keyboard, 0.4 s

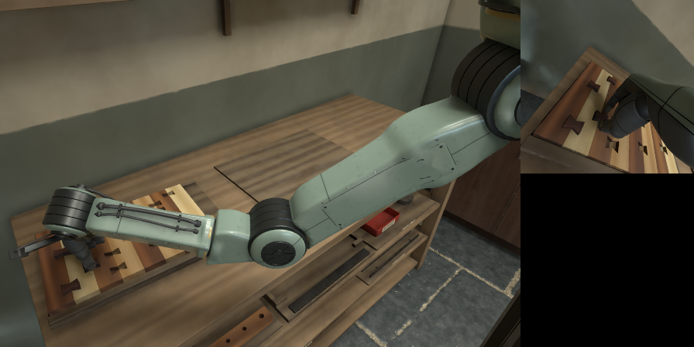R -393 583 523, -2 100 3, -50 -4 87, 8, tips 20 37 149, 21 76 150, 8 51 88, -13 49 80. Base. Camera 649, 0 56 83, 100 0 0

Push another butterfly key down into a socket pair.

> d11 s15
